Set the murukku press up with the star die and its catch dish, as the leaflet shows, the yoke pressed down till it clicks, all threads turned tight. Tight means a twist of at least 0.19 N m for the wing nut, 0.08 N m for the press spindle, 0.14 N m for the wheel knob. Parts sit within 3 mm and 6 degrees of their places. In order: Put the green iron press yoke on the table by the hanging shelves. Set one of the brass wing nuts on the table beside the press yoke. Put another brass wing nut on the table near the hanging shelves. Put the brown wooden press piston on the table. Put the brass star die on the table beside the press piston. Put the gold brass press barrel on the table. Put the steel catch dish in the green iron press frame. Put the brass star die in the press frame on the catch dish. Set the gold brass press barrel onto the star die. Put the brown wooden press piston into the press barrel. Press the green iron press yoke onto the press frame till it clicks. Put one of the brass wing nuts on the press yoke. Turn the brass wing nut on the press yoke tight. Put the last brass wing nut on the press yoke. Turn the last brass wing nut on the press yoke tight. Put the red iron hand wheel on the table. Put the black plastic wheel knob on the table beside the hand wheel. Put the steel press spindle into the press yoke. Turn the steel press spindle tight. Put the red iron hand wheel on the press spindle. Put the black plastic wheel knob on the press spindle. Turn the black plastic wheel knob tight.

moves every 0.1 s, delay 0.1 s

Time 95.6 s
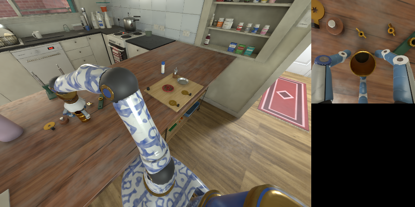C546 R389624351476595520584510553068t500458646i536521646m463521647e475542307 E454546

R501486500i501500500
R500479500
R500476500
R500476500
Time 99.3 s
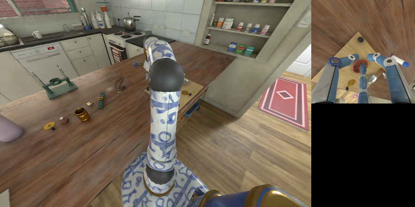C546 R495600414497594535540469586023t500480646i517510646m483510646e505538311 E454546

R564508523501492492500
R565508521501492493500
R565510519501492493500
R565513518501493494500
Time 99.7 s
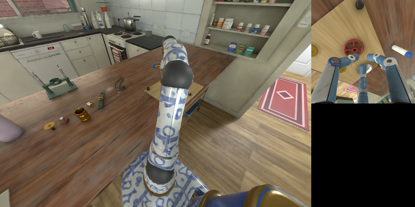C546 R522604423502594535526465590024t500480646i517510646m483510646e514543319 E454546

R564515517502494495500
R562519515502495496500
R556523512501497497500
R540526508
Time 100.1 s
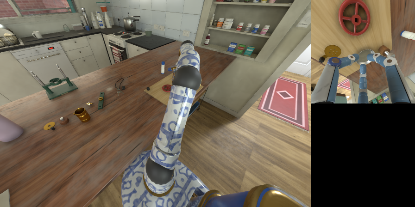C546 R548611430505593536515463592024t500480646i517510646m483510646e524551327 E454546

R524525504501500499500
R510515501
R502506501
hold
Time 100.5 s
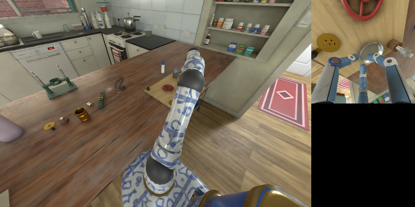C546 R557619431506593537514463592024t500480646i517510646m483510646e530556330 E454546

hold
hold
R500500500
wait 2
R501509506
R501518512
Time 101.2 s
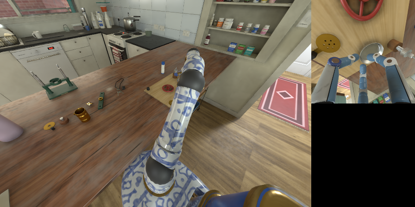C546 R557620432506593537514462592024t500480646i517510646m483510646e530557331 E454546

R501523514
R501520510e506512509
R501518504
R501514501
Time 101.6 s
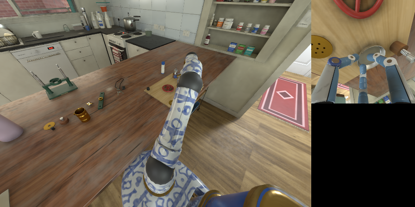C546 R557628436506593537514463592024t500480646i517510646m483510646e532561335 E454546

R500509500
hold
hold
Rt500502500i498499500m502499500
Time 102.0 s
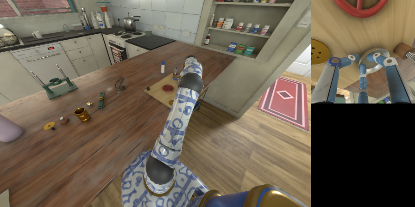C546 R558632437506593537514462592023t500481646i517510646m483510646e533562336 E454546

Rt500504500i496498500m504498500
hold
Rt500504500i496498500m504498500
Rt500504500i496498500m504498500
Rt500504500i496498500m504498500
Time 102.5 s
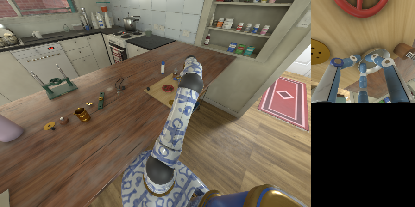C546 R558632437506593537514462592014t500485646i513507646m487508647e533562336 E454546

Rt500502500i496498500m504497500
Rt500499500i496497500m504497500
Ri496497500m505497500
Ri495497500m505496500
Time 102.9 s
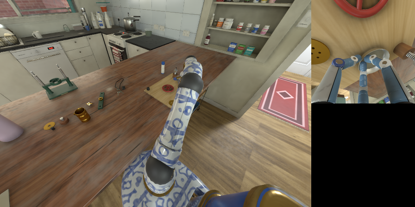C546 R558632437506593537514462592008t500486647i509506647m491506647e533562336 E454546

Rt500501500i498498499m502498499
Rt500507497i492495494m508495494
Rt500513494i485491489m515491489
Rt500517491i481489485m519489485
hold
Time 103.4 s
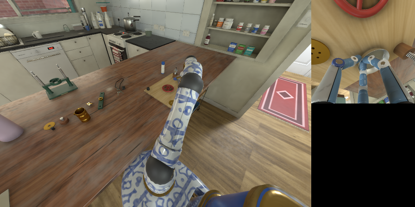C546 R558632437506593537514462592001t500487646i506503646m494504646e533562336 E454546

R500500499i482489487
Rm518489487
R499500499
R499500499
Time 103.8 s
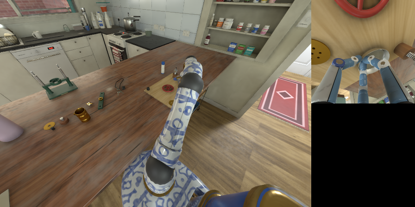C546 R558632436506593537514462592000t500488646i505503645m495503645e533562335 E454546

R500500498
hold
hold
hold
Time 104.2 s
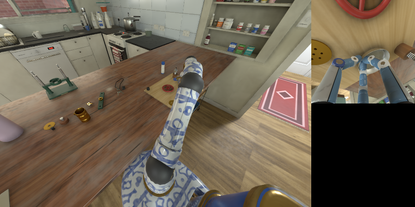C546 R558632436506593537514462592000t500488646i505503645m495503645e533561335 E454546

hold
R500498500
R499492500
R499484500
R500479499
R500476499
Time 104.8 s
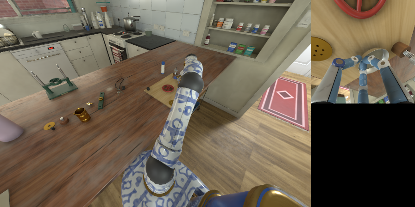C546 R558627436506593537514462592000t500488646i505503645m495503645e532561335 E454546

R500477500
R499479500
R500488500
R500495500
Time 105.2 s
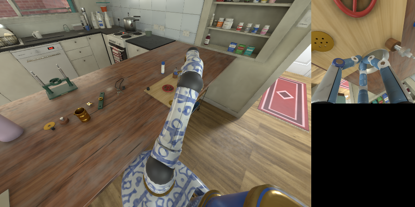C546 R557619436506593537514462592000t500488646i505503645m495503645e531560334 E454546

hold
hold
R499484498
R498468496
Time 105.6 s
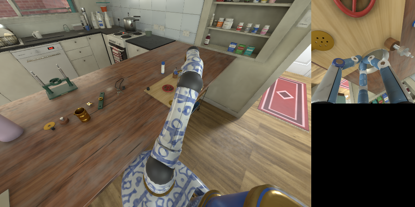C546 R557616436506593537514462592000t500488646i505503645m495503646e531560334 E454546

R496453489499500499500
R493447482499501498500
R490445473499501498500
R489446467498501498500
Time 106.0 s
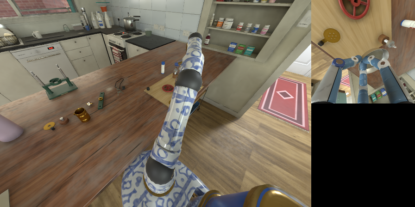C546 R555596429508593536515463592000t500488646i505503645m495503646e527554329 E454546

R489447465497501499500
R488447466497502499500
R489448470
R491451475498501499500
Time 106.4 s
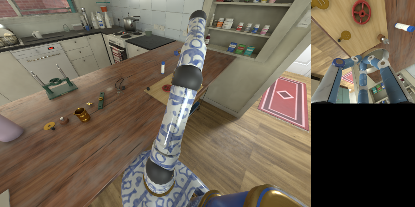C546 R551576416511594534516465592000t500488646i505503645m495503646e523548323 E454546

R494462481
R495473486
R497486492
hold
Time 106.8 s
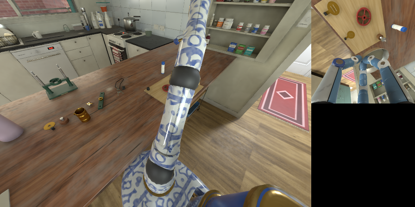C546 R548561409511594533516466592000t500488646i505503645m495503646e522547324 E454546

hold
hold
hold
B500502500
B499506500
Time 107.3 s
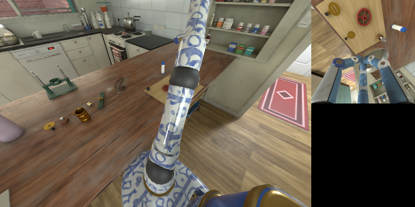C546 R548561409511594532517466593000t500488646i505503645m495503646e521548324 E454546

B499510500
B499513500
B498516500
B498520500
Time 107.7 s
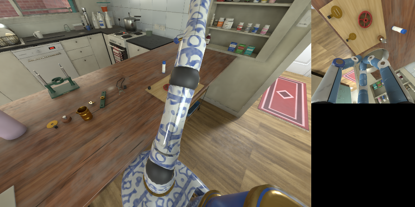C546 R548561409511594532516466593000t500488646i505503645m495503646e522548325 E454546

B498524500
B497528500
B496532500
B496535500
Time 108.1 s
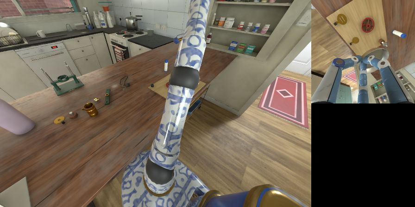C546 R548561409511594532517466593000t500488646i505503645m495503646e521548325 E454546

B496538501
B496541501
B496544500
B495547500
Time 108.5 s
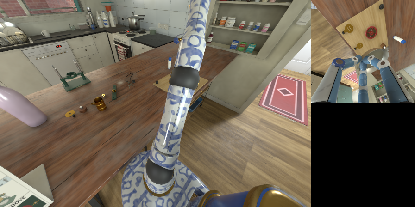C546 R548561409511594532517466593000t500488646i505503645m495503646e523548326 E454546

B495550500
B494552500
B494553500
B494555501
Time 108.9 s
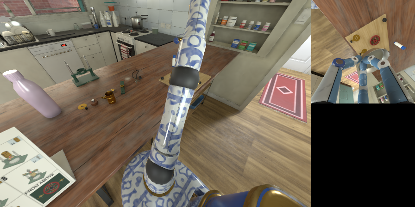C546 R548561409511594532516466593000t500488646i505503645m495503646e521548325 E454546

B494558501
B494560500
B494560500
B494561500
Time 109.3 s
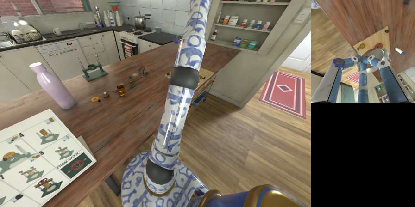C546 R548561409511594532517466593000t500488646i505503645m495503646e523548327 E454546

B493561501
B493562501
B493563500
B494562500
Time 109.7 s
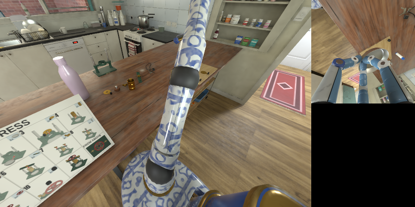C546 R548561409511594532516466593000t500488646i505503645m495503646e522548325 E454546

B494563500
B493562501
B493562500
B494560500
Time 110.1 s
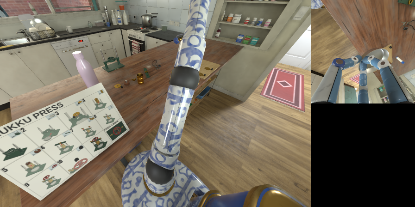C546 R548561409511594532516466593000t500488646i505503645m495503646e524548327 E454546

R500500500 B494559500
B494558501
B494556501
B494553500
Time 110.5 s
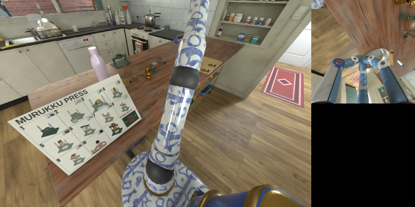C546 R548561409511594532517466593000t500488646i505503645m495503646e523548327 E454546

B494551500
B495549500
B495548500
B496545500
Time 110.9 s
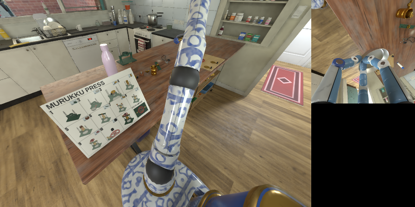C546 R548561409511594532516466593000t500488646i505503645m495503646e523548326 E454546

B496542501
B496537501
B496535500
B497532500
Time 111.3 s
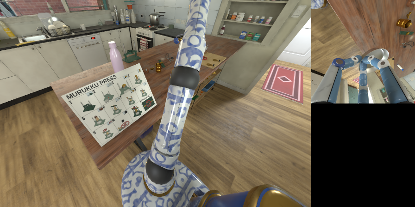C546 R548561409511594532516466593000t500488646i505503645m495503646e523548326 E454546

B497529500
B497525500
B498521500
B498517500
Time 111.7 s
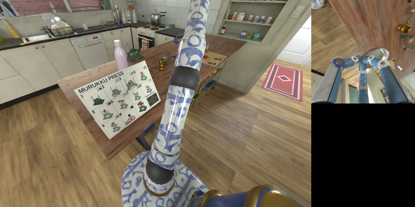C546 R548561409511594532516466593000t500488646i505503645m495503646e522548325 E454546

B498514500
B499510500
B500506500
hold
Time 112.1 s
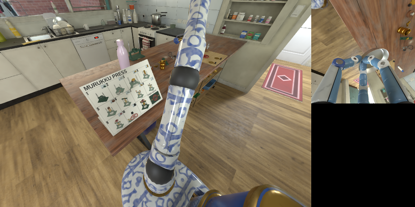C546 R548561409511594532516466593000t500488646i505503645m495503646e522548325 E454546

B500502499
B500504497
B500508494
B500511492
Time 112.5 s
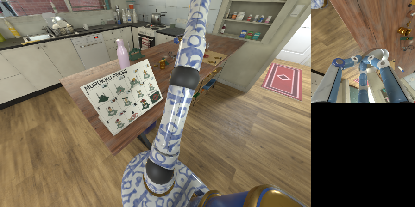C546 R548561409511594532516466593000t500488646i505503645m495503646e522548325 E454546

B500514489
B500517487
B500520485
B500523483
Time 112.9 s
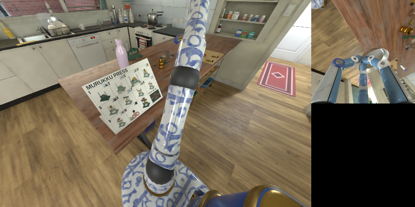C546 R548561409511594532517466593000t500488646i505503645m495503646e522548325 E454546

B501526481
B501529479
B501532476
B500535474
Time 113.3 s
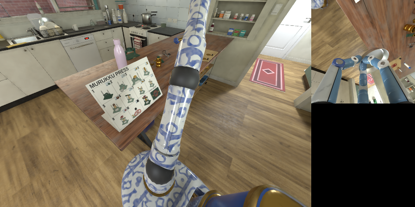C546 R548561409511594532516466593000t500488646i505503645m495503646e522548325 E454546

B501537473
B501540471
B501543469
B501545467
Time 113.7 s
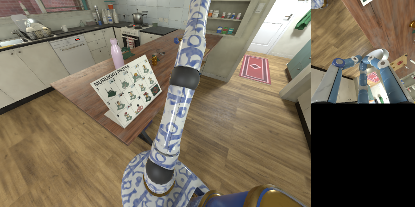C546 R548561409511594532516466593000t500488646i505503645m495503646e522548326 E454546

B502547465
B502549464
B502551463
B502554461
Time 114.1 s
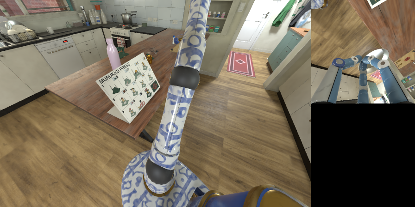C546 R548561409511594532517466593000t500488646i505503645m495503646e522548326 E454546

B502555459
B502557458
B502558457
B502560456
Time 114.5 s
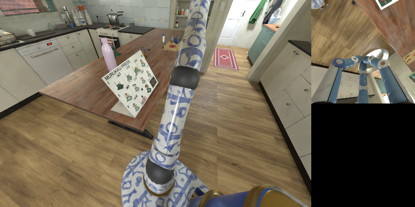C546 R548561409511594532517466593000t500488646i505503645m495503646e523548327 E454546

B502561455
B503563454
B503564453
B503565453
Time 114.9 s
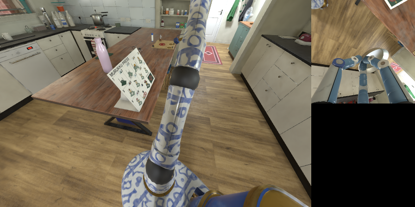C546 R548561409511594532517466593000t500488646i505503645m495503646e523548327 E454546

B503565452
B503565452
B503567451
B503568451
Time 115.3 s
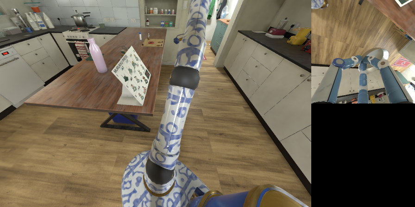C546 R548561409511594532517466593000t500488646i505503645m495503646e523548327 E454546

B503567450
B503567450
B503567450
B503567451
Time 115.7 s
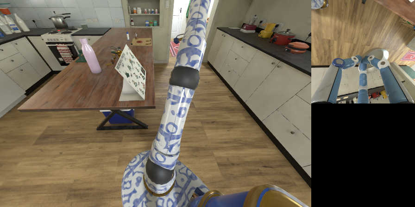C546 R548561409511594532517466593000t500488646i505503645m495503646e523548327 E454546

B503566452
B503567451
B502565452
B502565453
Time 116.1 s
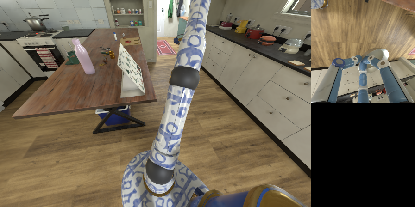C546 R548561409511594532516466593000t500488646i505503645m495503646e523548327 E454546

B503563454
B503562454
B503562454
B502561456
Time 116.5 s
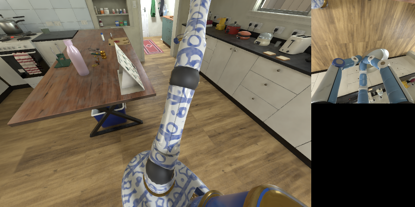C546 R548561409511594532516466593000t500488646i505503645m495503646e523548327 E454546

B502558458
B502556458
B502555459
B502553461
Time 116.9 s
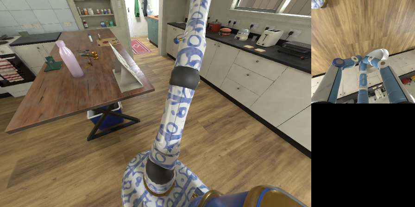C546 R548561409511594532516466593000t500488646i505503645m495503646e522548324 E454546

B502552462
B502549464
B501546466
B501545467
